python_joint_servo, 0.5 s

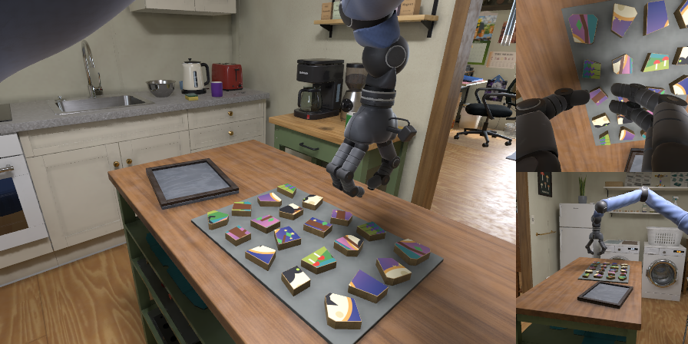R joints 129 34 -132 98 -68 30 -20, 803 -278 113, -2 1 -100, -97 22 3, 30, tips 0 -30 158, 15 23 160, -15 23 160. Torso joints 581. Base. Camera 259 -584 403, 60 70 -39, 76 -65 0
arm.servo_j([2.244, 0.595, -2.302, 1.704, -1.191, 0.517, -0.347])
arm.gripper.move(0.030)
arm.move_thumb(0.000, -0.030, 0.158)
arm.move_index(0.015, 0.023, 0.160)
arm.move_middle(-0.015, 0.023, 0.160)
torso.move(0.581)
base.move(0.000, 0.000, 0.000)

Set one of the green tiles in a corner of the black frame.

arm.servo_j([2.184, 0.621, -2.262, 1.686, -1.219, 0.465, -0.359])
arm.gripper.move(0.022)
arm.move_thumb(0.000, -0.025, 0.158)
arm.move_index(0.015, 0.021, 0.160)
arm.move_middle(-0.015, 0.021, 0.160)
torso.move(0.582)
